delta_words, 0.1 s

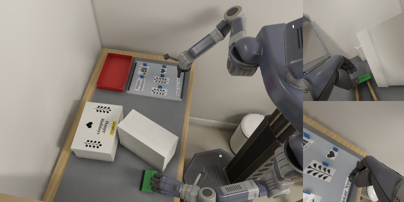R 171 1146 932, -11 98 -15, 28 17 94, 0, tips 15 39 125, 17 49 125, 6 44 67, -10 40 59, -21 40 54. L 37 1127 320, -48 80 37, 82 56 -14, 20, tips 15 -29 125, 21 -64 126, 4 -65 125, -12 -65 122, -28 -67 109. Base. Camera 1209, 1 84 55, 100 -1 0

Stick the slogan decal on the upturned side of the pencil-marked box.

R left 21 up 29 near 27 ccw 5t501508497i501496498m500500498r500501498l500500499 L right 0t500500500i500500499m500500500r500500500l500500500 B500500500
